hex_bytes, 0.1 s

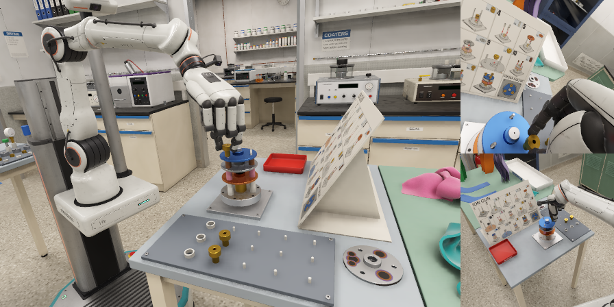R -24 196 641, 0 100 0, 66 0 -75, 5, tips 14 48 176, 29 85 179, 10 63 98, -14 58 88, -31 58 79. Base. Camera 373, -2 33 94, 100 7 0

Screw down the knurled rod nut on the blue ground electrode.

800800800800800800FFF80E8027FF7EF801805800800800800800800800800800800800800
